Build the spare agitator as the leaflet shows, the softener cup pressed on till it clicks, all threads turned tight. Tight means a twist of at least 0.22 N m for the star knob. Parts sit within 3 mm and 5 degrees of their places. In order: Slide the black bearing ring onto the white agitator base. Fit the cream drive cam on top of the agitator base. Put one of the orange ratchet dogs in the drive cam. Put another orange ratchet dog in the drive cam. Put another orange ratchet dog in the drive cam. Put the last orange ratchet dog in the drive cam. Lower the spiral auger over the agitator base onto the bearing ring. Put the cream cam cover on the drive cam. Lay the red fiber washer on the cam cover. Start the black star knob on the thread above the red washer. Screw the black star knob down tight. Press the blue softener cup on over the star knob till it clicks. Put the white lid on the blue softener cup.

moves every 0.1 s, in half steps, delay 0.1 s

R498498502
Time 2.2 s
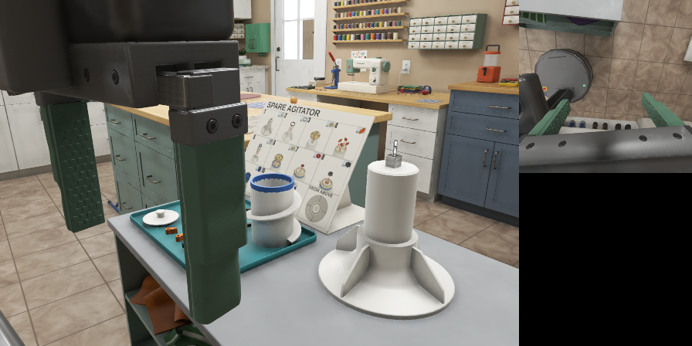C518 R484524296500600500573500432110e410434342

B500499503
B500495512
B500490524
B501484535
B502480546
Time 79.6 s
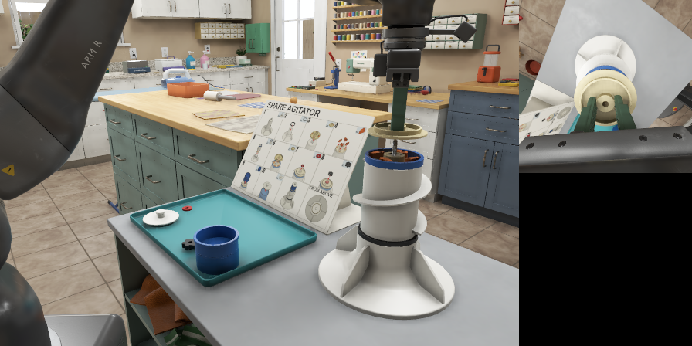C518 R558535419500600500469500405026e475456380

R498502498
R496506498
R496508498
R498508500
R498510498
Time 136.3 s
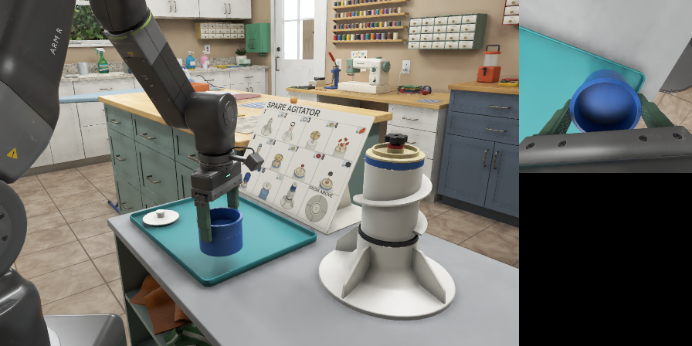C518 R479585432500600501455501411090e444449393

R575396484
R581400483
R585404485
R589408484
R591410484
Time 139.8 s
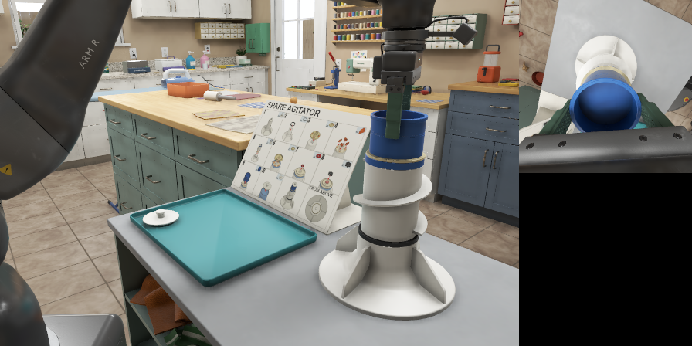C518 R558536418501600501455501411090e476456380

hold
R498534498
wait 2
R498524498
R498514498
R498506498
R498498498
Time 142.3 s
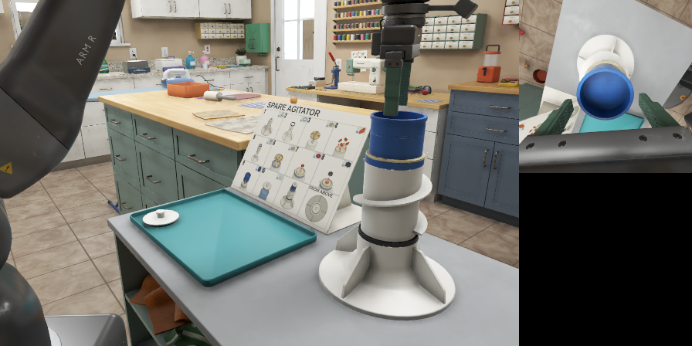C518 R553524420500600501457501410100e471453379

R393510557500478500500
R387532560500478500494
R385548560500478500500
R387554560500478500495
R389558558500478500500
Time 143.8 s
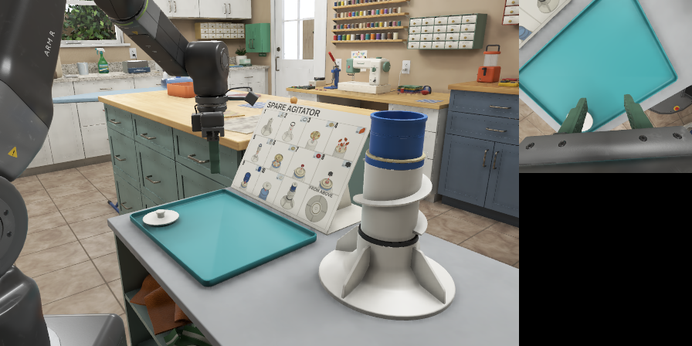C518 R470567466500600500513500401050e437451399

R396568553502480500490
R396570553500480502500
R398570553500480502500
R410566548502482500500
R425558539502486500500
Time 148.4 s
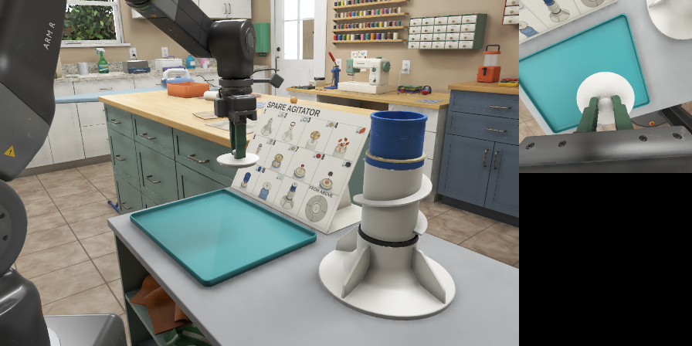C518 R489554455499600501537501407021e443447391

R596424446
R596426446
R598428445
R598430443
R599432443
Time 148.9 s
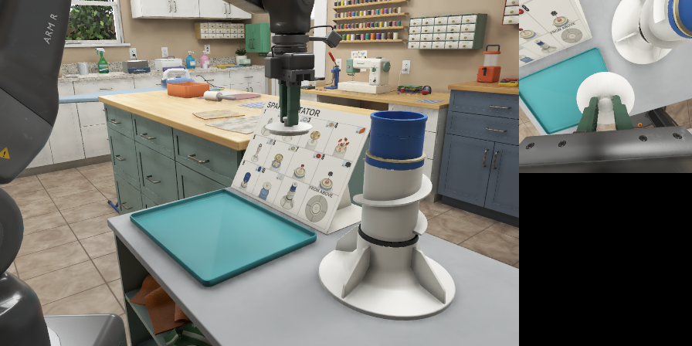C518 R516534441499600501537501407021e451445382

R599434443
R601440441
R603448439
R599466443
R588492450
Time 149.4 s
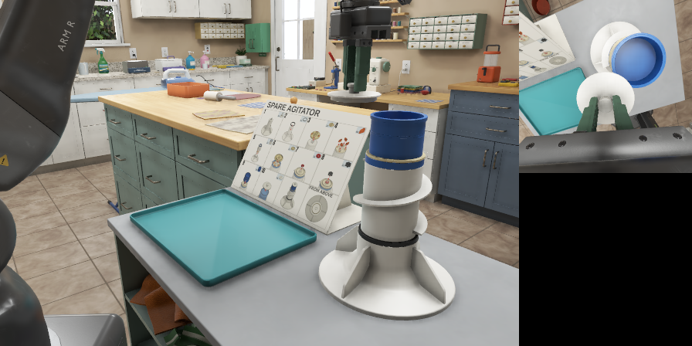C518 R546517425499600501537501407021e468451379

R563514464
R530526479
R507522493
R500510498
hold
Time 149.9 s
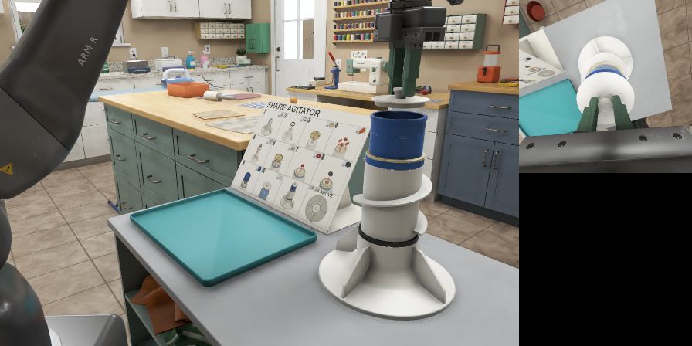C518 R558521418500600500537500407021e474455379

hold
hold
hold
R496498498
R494498499
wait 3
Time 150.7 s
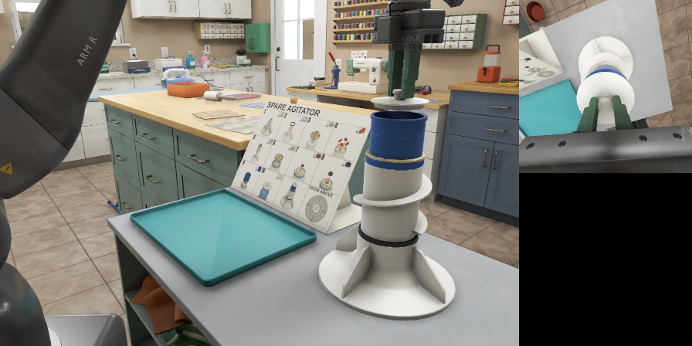C518 R558521418500600500537500407021e474455379

R498512498
R500524498
R500524498
R498516498
R498514498
R498516498
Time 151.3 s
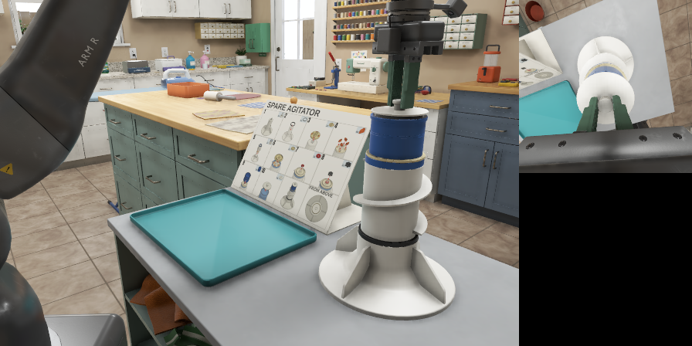C518 R558525418500600500537500407021e474455379

R498520498
R498522500
R498526500
R498530500
R498532500
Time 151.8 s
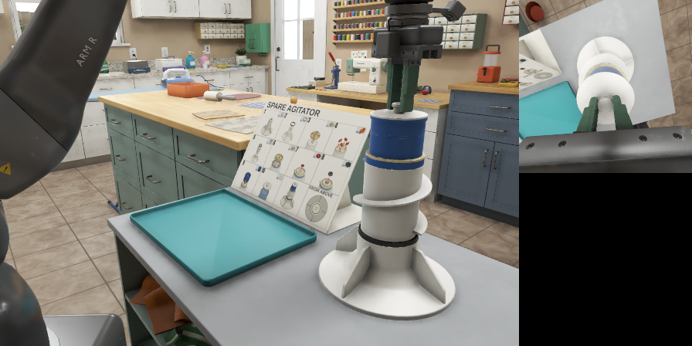C518 R558527418501600501537500407021e475455379

hold
hold
R498516500
R498502500498500502524
R498498498
hold
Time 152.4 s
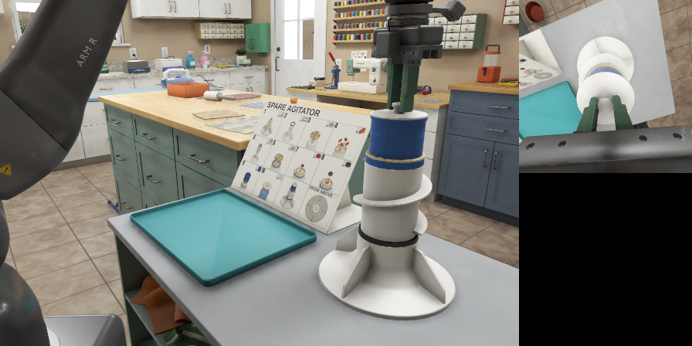C518 R558527418500600500537500407021e475455379

hold
hold
hold
R498494500
R498480500
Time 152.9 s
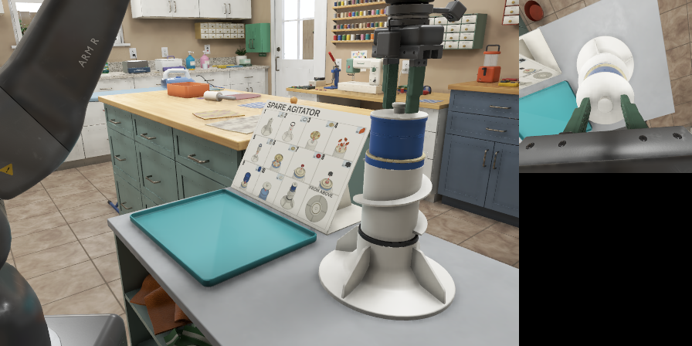C518 R558527418500600500537500407045e474455379

R496460498
R485434489
R472418480
R455422468
R446438460
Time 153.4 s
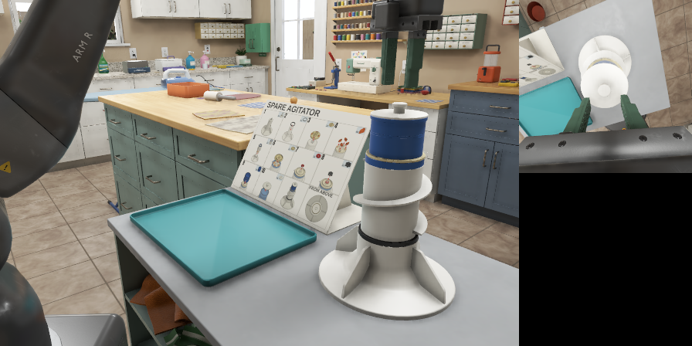C518 R555514417500600500537500407045e471452377

R453458464
R468474477
R483490489
R494496497
hold
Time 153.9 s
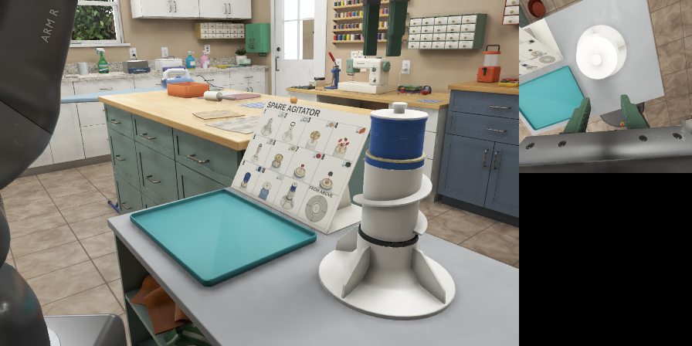C518 R546504410500600500537500407045e462445370

hold
hold
hold
hold
hold
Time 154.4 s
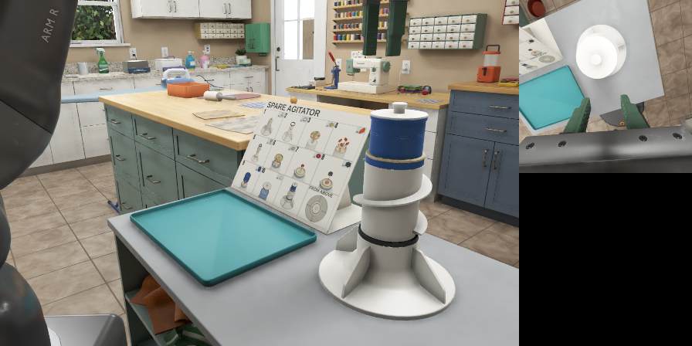C518 R546504410500600500537500407045e462445370

hold
hold
hold
hold
hold
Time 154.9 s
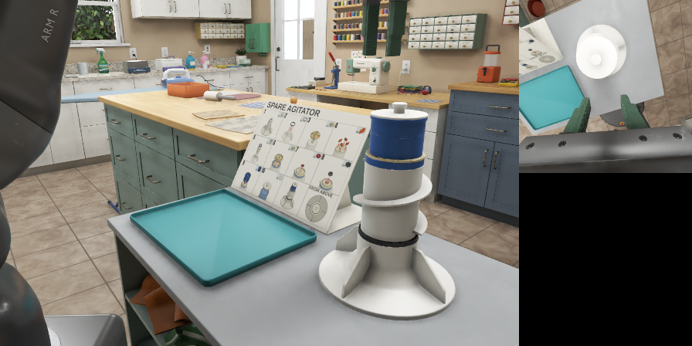C518 R546504410500600500537500407045e462445370

done
